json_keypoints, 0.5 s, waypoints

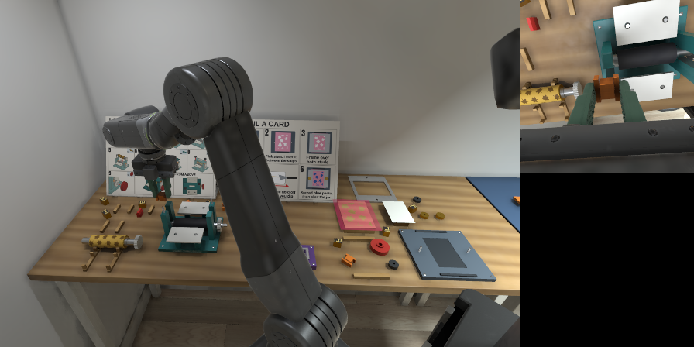R 599 30 168, 0 0 -100, -72 -70 0, 28. Base. Camera -102 252 693, 63 -54 -56, -65 -76 0
{"arm": {"points": [599.3, 29.8, 288.4, 616.7, 46.9, 168.5, 582.2, 13.5, 168.3]}, "base": [0.0, 0.0, 0.000]}

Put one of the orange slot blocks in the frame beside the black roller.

{"arm": {"points": [596.4, 27.7, 262.9, 609.5, 42.2, 143.0, 583.4, 14.0, 142.9]}, "base": [-0.1, -0.4, 0.000]}
